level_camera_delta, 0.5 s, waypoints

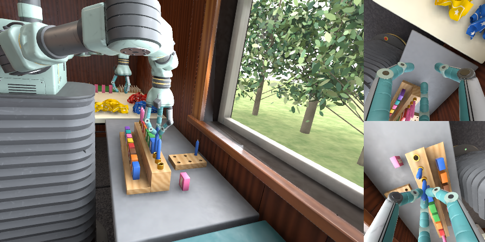R -57 247 674, 0 100 0, -87 0 50, 8, tips 0 -12 146, 11 5 146, -10 6 146. L -332 224 1245, 0 100 0, 20 0 98, 49, tips 0 33 146, 28 -17 147, -28 -17 147. Base. Camera 427, 3 29 96, 99 -11 0

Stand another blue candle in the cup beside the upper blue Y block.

R500517500500500500492t500507496i489495494m510494494 L500500500500500500501t500500500i500500500m500500500 B500500500
